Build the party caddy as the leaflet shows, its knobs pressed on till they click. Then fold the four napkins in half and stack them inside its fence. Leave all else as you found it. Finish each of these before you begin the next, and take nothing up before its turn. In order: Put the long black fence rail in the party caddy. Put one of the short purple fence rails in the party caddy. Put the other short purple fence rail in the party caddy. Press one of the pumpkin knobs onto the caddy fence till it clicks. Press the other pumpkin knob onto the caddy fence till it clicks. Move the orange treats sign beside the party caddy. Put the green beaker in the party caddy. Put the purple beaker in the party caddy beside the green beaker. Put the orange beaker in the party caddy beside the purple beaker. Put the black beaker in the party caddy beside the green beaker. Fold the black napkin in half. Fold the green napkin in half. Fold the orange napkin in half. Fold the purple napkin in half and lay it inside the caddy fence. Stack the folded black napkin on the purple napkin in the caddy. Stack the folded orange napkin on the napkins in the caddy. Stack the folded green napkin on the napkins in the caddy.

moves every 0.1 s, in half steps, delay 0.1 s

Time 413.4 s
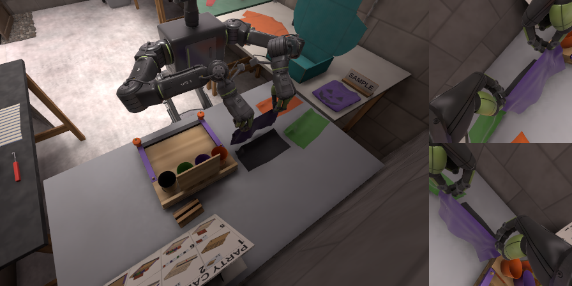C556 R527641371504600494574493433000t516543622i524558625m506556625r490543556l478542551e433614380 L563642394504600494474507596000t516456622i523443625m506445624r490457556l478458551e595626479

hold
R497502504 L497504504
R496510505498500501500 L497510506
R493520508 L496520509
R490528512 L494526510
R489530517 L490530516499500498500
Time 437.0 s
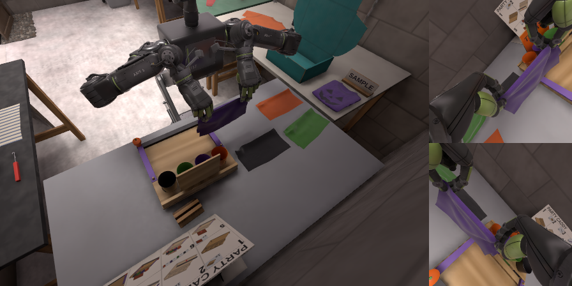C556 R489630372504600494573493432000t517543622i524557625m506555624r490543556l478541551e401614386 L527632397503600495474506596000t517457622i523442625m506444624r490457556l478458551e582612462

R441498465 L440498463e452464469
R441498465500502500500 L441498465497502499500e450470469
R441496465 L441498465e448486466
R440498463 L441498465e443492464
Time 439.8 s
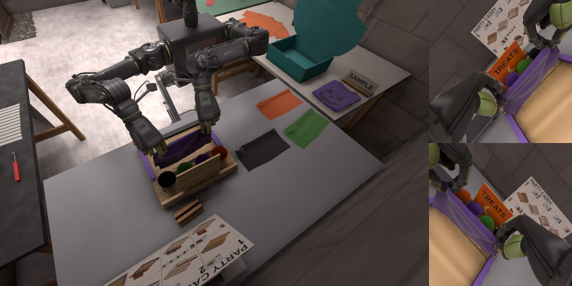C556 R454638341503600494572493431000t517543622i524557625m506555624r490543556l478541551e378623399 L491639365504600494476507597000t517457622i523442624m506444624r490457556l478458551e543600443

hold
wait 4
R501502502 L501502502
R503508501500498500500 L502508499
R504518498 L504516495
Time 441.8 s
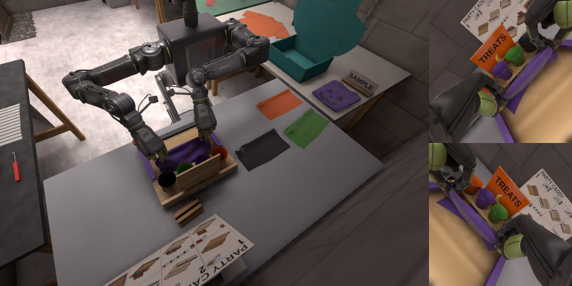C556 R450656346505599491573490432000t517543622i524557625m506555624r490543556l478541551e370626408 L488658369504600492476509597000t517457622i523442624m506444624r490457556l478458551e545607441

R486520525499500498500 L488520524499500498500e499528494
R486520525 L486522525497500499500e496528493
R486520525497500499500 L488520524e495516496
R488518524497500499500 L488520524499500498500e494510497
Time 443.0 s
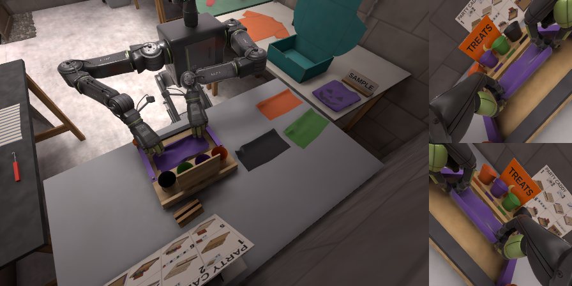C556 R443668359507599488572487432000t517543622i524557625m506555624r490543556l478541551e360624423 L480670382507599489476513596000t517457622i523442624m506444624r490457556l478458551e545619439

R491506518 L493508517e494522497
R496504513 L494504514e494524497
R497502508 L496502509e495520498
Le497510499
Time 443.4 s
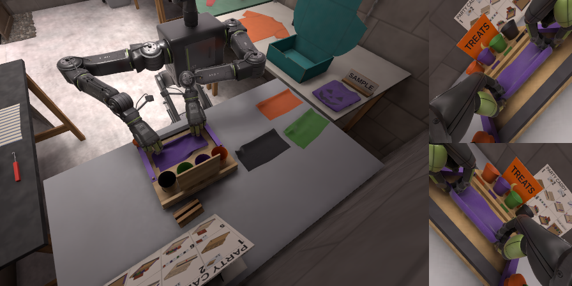C556 R441670362507599488572486432000t517543622i524557625m506555624r490543556l478541551e358623427 L479672385507599489476513596000t517457622i523442624m506444624r490457556l478458551e544622439

hold
L503496501
R501500502
hold
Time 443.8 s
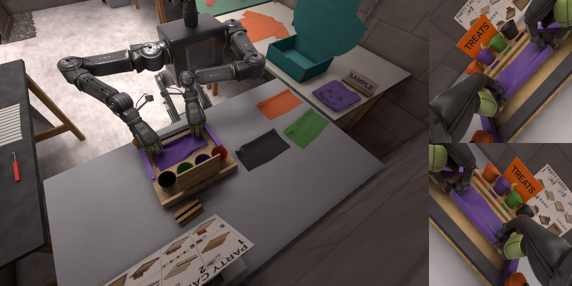C556 R441670362507599488572487432000t517543622i524557625m506555624r490543556l478541551e358623428 L479672385507599489476512596000t517457622i523442624m506444624r490457556l478458551e544623438

L501498502
hold
L500498500
R502500499
L501498502498500501500
R501498502
L503500501
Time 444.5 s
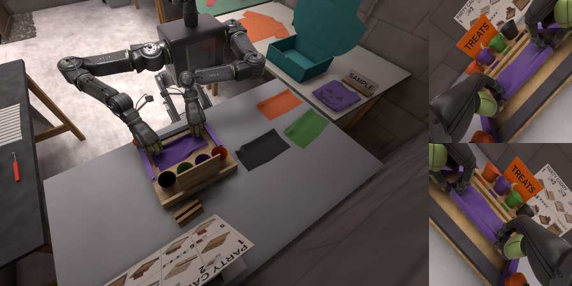C556 R441670362507599488572487432000t517543622i524557625m506555624r490543556l478541551e358623428 L478672385507599488476513596000t517457622i523442624m506444624r490457556l478458551e544623438

R503494501 L504496498
R505490497 L505490497
R507482492 L506478495
R510470488501500502500 L510468488503500501500
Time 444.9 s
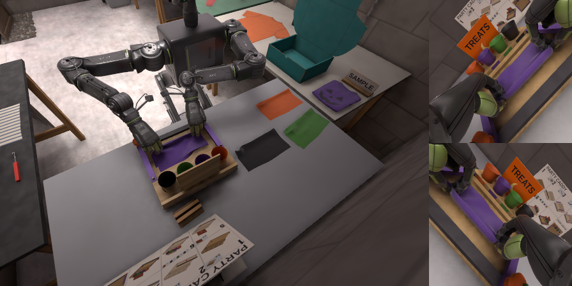C556 R441669362507599488572487432000t517543622i524557625m506555624r490543556l478541551e358623427 L479671385506599488476513596000t517457622i523442624m506444624r490457556l478458551e544623439

R512462485503500501500 L512460485
R515458481503500501500 L514458484503500501500
R516458478504500503500 L516456483e502470504
R516456478 L516456478501500502500e500458504
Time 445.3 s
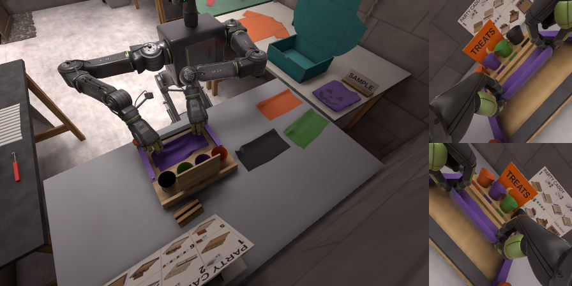C556 R443662358507599490572488432000t517543622i524557625m506555624r490543556l478541551e360624422 L481664382506599490476511596000t517457622i523442624m506444624r490457556l478458551e545620439

R518456477501500502500 L517456476502500504500e497460504
R518458475501500502500 L518458475e498464505
R519460472 L518460475503500501500e495460507
R518458470501502502500 L519458472503500501500e492464506
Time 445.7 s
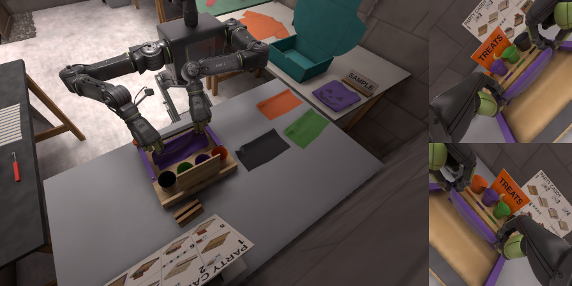C556 R447653353505599491573490432000t517543622i524557625m506555624r490543556l478541551e365625414 L484655376505600491476510597000t517457622i523442624m506444624r490457556l478458551e546612440

R518458470501502502500 L519458472501500502500e493476504
R519462472503500501500 L517462473501500502500e492486502
R519468472501500502500 L520470474e494492501
R519476472501500502500 L517478473e490496498
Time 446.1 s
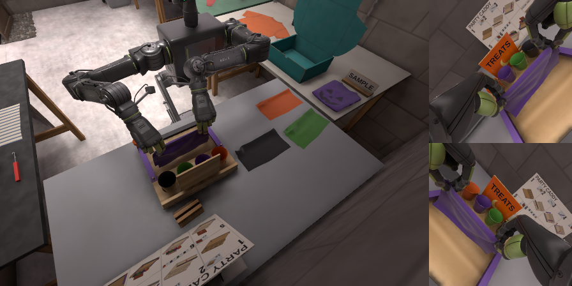C556 R450645347505600493572492431000t517543622i524557625m506555624r490543556l478541551e372625406 L488647370504600493475507597000t517457622i523442624m506444624r490457556l478458551e545606441

R517484473 L517486473
R517492473e523494479 L517494473
R518496475e522494482 L518498475
R518498475e520496483 L518500475
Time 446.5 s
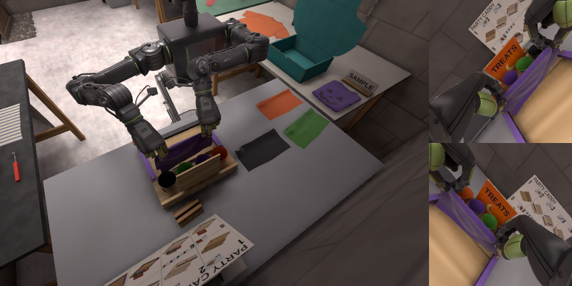C556 R454642340504600494573493432000t517543622i524557625m506555624r490543556l478541551e378624399 L492644363504600494476507597000t517457622i523442624m506444624r490457556l478458551e543605441

R514502479 L515502481
R510504488 L510504488
R504510495 L504510495
R501514502 L501514502
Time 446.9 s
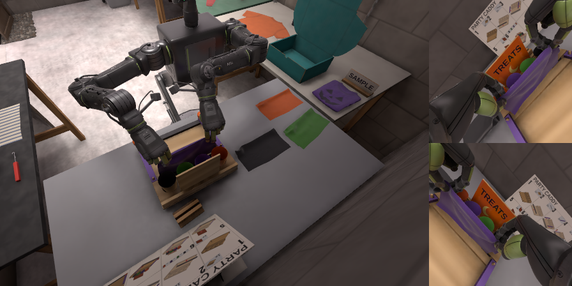C556 R457643335504600494573493432000t517543622i524557625m506555624r490543556l478541551e381624396 L495645358504600494475507597000t517457622i523442624m506444624r490457556l478458551e542607440

R496516509 L497516508
R495518516 L496518513
R490518521 L492520520
R488518524 L490520523
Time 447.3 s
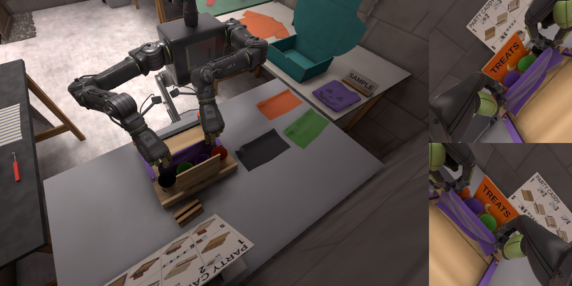C556 R457647336504600494572493431000t517543622i524557625m506555624r490543556l478541551e380625398 L495649359504600493476508597000t517457622i523442624m506444624r490457556l478458551e543609440

R486516525 L487516527
R485512528 L485512528
R484508531 L483508529
R484506531 L483506529
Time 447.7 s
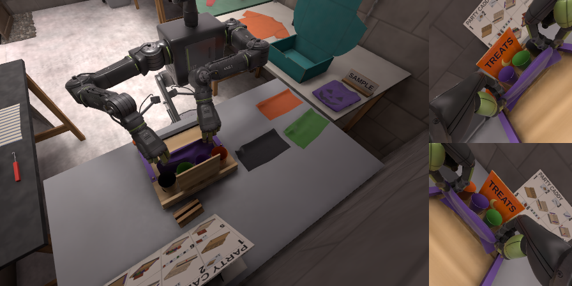C556 R454651341504600493572493431000t517543622i524557625m506555624r490543556l478541551e375626402 L492653364504600493475508597000t517457622i523442624m506444624r490457556l478458551e545610440

R488504524 L488504524e498494501
R493500517 L493502517
R496498509 L497500511
hold
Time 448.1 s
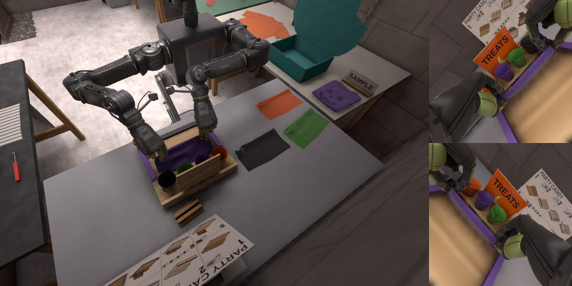C556 R451652346504600493572493431000t517543622i524557625m506555624r490543556l478541551e371625406 L489654369504600493475508597000t517457622i523442624m506444624r490457556l478458551e546610441

hold
hold
hold
R499500507497500499500 L498500505
R497504511 L497504511
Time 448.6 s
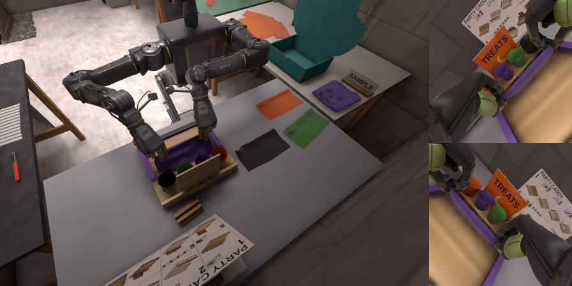C556 R451652346504600493572493431000t517543622i524557625m506555624r490543556l478541551e371625407 L489654369504600493475507597000t517457622i523442624m506444624r490457556l478458551e546610441

R492510515 L493510517497500499500
R489516522499500498500 L489514522
R486520525496500497500 L486518525496500497500
R485520528 L486520525
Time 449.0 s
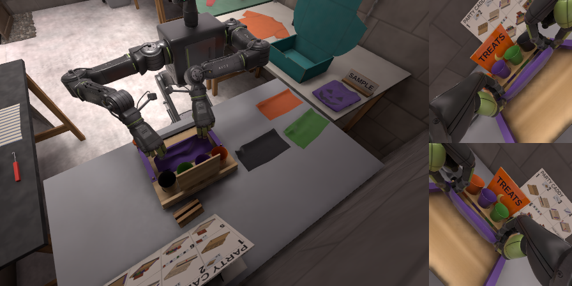C556 R449656349505600492572491431000t517543622i524557625m506555624r490543556l478541551e368625410 L487657372504600492475509597000t517457622i523442624m506444624r490457556l478458551e546611441

R487520527497500499500 L486522525
R488522524 L488522524497500499500
R488522524499500498500 L488524524
R490522523498500496500 L488524524497502499500
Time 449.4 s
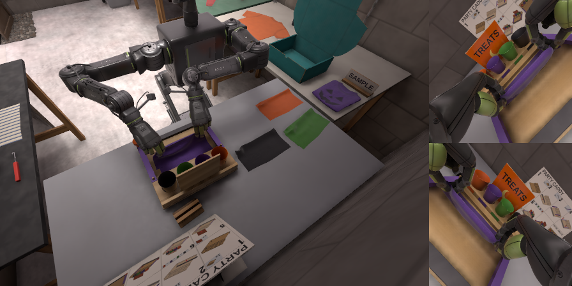C556 R446661354506599490572489431000t517543622i524557625m506555624r490543556l478541551e363625417 L484663377506599490476511596000t517457622i523442624m506444624r490457556l478458551e546613440

R489520522 L489522522499502498500
R490520519497500499500 L490520519499500498500
R491518518 L491518518e493524495
R493516517 L495516516497500499500e495528496
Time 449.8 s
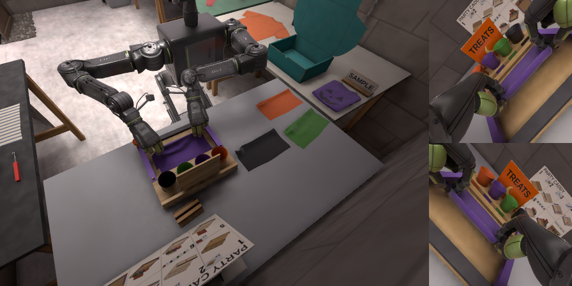C556 R443666358507599488572487431000t517543622i524557625m506555624r490543556l478541551e360624423 L481668382507599489476512596000t517457622i523442624m506444624r490457556l478458551e545615439

R494516514 L494516514e495532496
R494514514 L495514512e494526497
R497510511 L494510510e494524497
R497506508 L497506508e496524497
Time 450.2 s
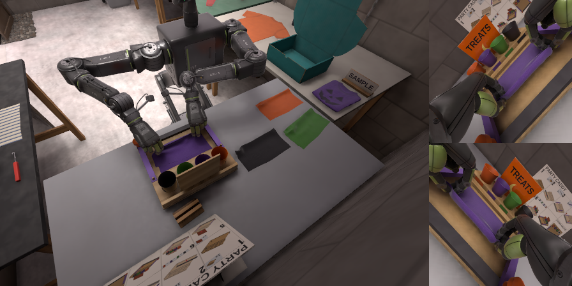C556 R442670361507599488572487432000t517543622i524557625m506555624r490543556l478541551e359623426 L480671384507599488477513596000t517457622i523442624m506444624r490457556l478458551e544621439

R499500503497500499500e498500505 L500502504
hold
hold
hold
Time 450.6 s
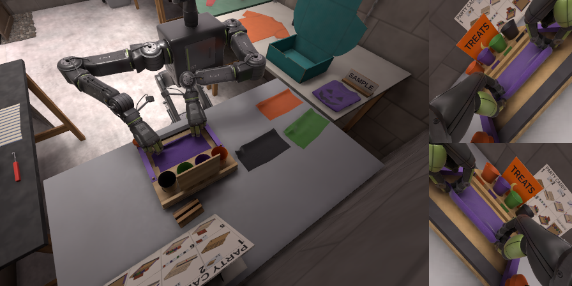C556 R441670361508599487572486432000t517543622i524557625m506555624r490543556l478541551e358623427 L479672385507599488477513596000t517457622i523442624m506444624r490457556l478458551e544625439

Lt500493498
Rt499503499i499497499m500500499r500499502l500500501 L503496501t499498499i500502499m500500499r500501502l500501501
Rt498494501i500503500m500505501r500499504l501497503 Lt499507501i500497500m500495501r500502506l501501503
R501496502t498487502i500507501m501509502r500498508l501498505 Lt498513502i500494501m500492502r500501506l501502507
Rt498486502i500507501l500499504 L501498502t498513502i500493501m500492502r500502508l500502504
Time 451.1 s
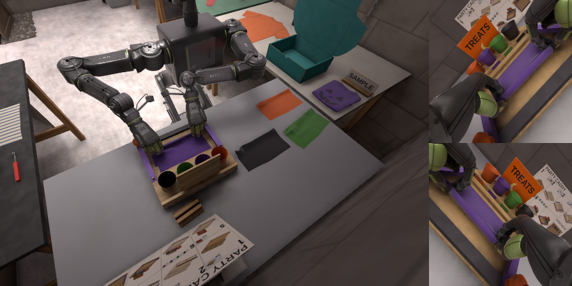C556 R441670361508599487572486432002t516540623i523558625m506558624r490542559l479540553e358623427 L479672385507599488477513596004t516461622i523441624m506441624r490458559l478459553e545624439

R503496501t499491502l500500503 L501496502i500496501m500496501l500501502
R503496501t500497501r500500502 Lt500503501l500500502
R501494502r500500502l500500502 L501496502
R500492504 L498494505
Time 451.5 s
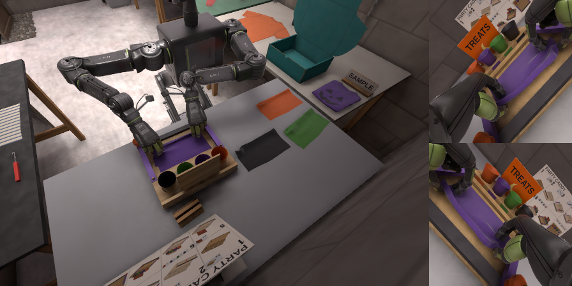C556 R441670361508599487572486432020t515529625i523564626m507564625r490541565l479539557e358623427 L479671385507599488477513596020t515471624i523436626m506436625r490460566l478460557e545624439

R497492508l500500502 L496492509l501500501
R496492513 L495490512
R494490514 L494492514
R492492515 L493492517l500501501
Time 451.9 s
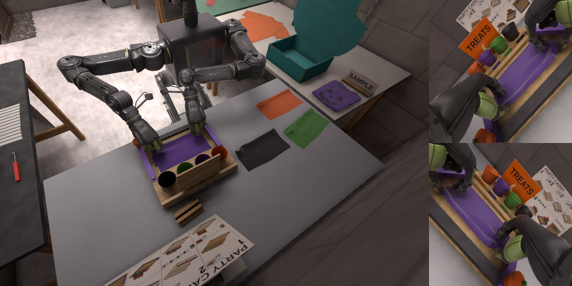C556 R440668363508599487572486432020t515529625i523564626m507564626r490541566l478539559e357623429 L478670386507599488477513596020t515471625i523436626m506436625r490460566l479460559e544624439

R493494517 L491494518
R491494518 L490494516l500500501
R490494516 L490496516
R492496515 L492498515
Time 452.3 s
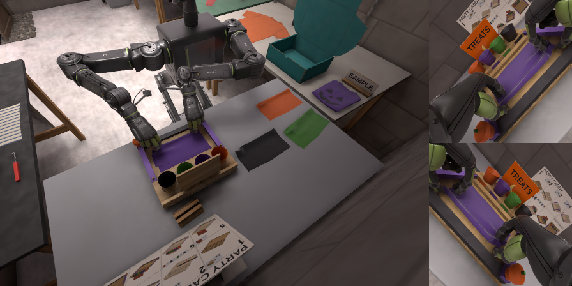C556 R438667366508599487571486432020t515529625i523564626m507564626r490541566l478539559e356622433 L476669389507599488476513596020t515471625i523436626m506436625r490460566l478461560e543623438

R494496514 L492498515e490490498
R496494513 L495494512e490490498
R496490509 L497488508
R500480504 L500480504
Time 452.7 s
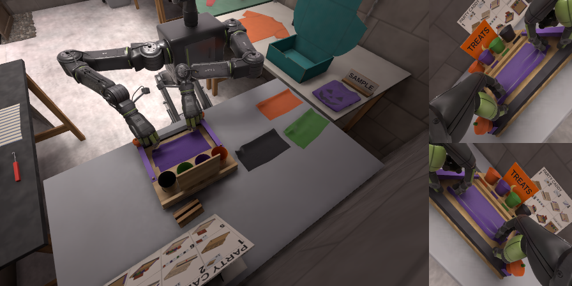C556 R436667369508599487571486432020t515529625i523564626m507564626r490541566l478539559e355621437 L474668392507599488477513596020t515471625i523436626m506436625r490460566l478461560e542622438

R504470498 L504470500e496470502
R509460491 L507460492e498448505
R511454486 L511454486e499444507
R513452482 L511452483e500448509
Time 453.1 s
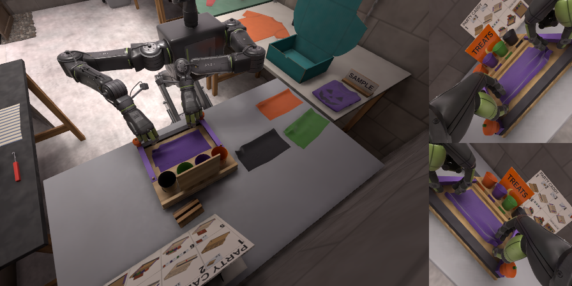C556 R437660368508599487572485432020t515529625i523564626m507564626r490541566l478539559e355622436 L475661392507599488477513596020t515471625i523436626m506436625r490460566l478461560e542616439

R513456482 L512456485e500458509
R510472488 L509472491
hold
hold
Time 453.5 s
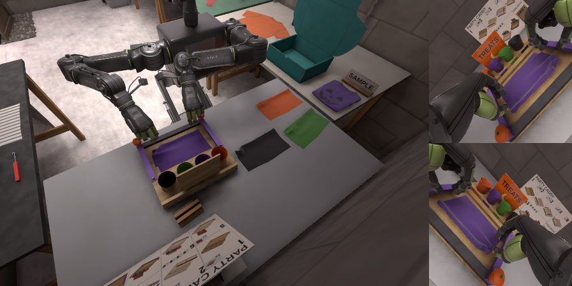C556 R439653365508599487572486432020t515529625i523564626m507564626r490541566l478539559e357623430 L477654389507599488476513596020t515471625i523436626m506436625r490460566l478461560e543607440

R501498502
Rt500501500i500499500m500499500
R503502496504500503500
R504508491506500503500
R510516484510502506500
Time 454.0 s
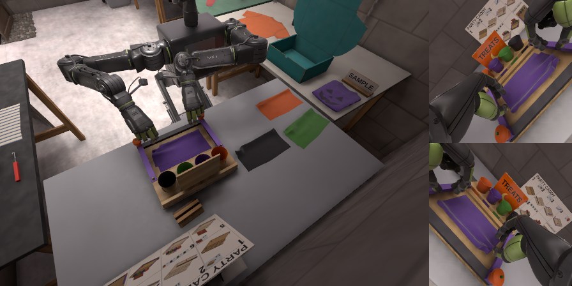C556 R439653365507599489572488432018t515530625i523564626m507563625r490541566l478539559e357623429 L477654389507599488476513596020t515471625i523436626m506436625r490460566l478461560e543607440

R511522478514504509500
R513526473517504511500
R514528470518502513500
R515528472517502511500
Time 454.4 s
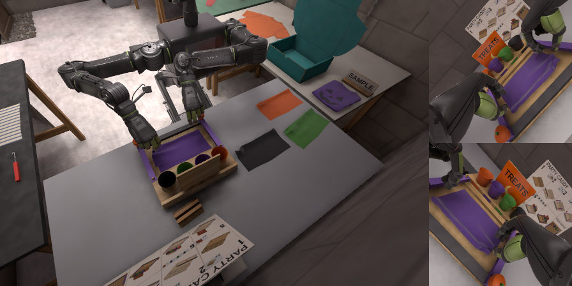C556 R441659360500600500571500429018t515530625i523564626m507563625r490541566l478539559e361624420 L477654389507599488476513596020t515471625i523436626m506436625r490460566l478461560e543607440

R512528476514502509500
R509526482510502506500
R509524486506502503500
R506522490
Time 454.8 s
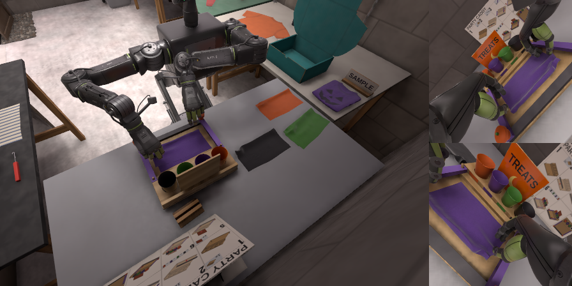C556 R443665355494599510570511429018t515530625i523564626m507563625r490541566l478539559e367626411 L477654389507599488477513596020t515471625i523436626m506436625r490460566l478461560e543607440

R503520494
R502516499
R503512501
R501508502
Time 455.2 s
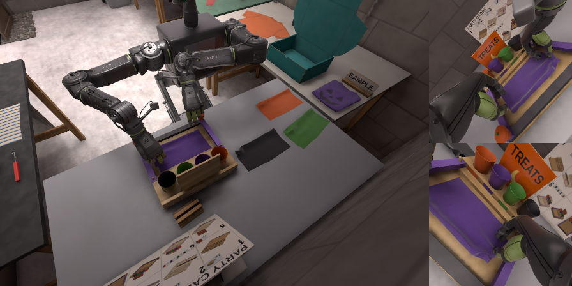C556 R444669354494599511569512429018t515530625i523564626m507563625r490541566l478539559e369627409 L477654389507599488477513596020t515471625i523436626m506436625r490460566l478461560e543607440

R501504502
hold
hold
R501498502
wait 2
R501498502
hold
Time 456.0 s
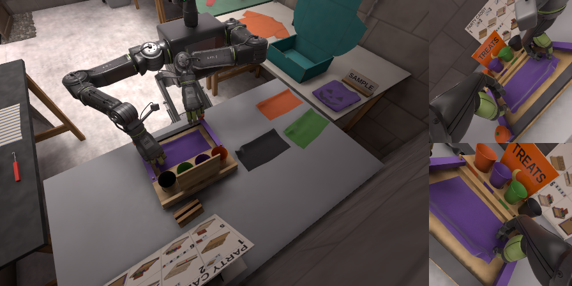C556 R444671354494599511569512429018t515530625i523564626m507563625r490541566l478539559e369627409 L477654389507599488476513596020t515471625i523436626m506436625r490460566l478461560e543608440

R501500502
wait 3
R503498501
R505498497
R506498495
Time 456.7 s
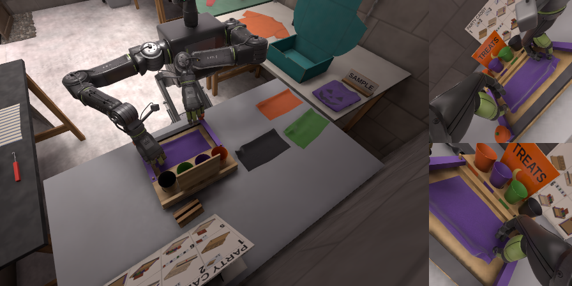C556 R444671354494599511569512429018t515530625i523564626m507563625r490541566l478539559e369627409 L477654389507599488476513596020t515471625i523436626m506436625r490460566l478461560e543607440

R506498495
R505500497
R505500497
R507500496
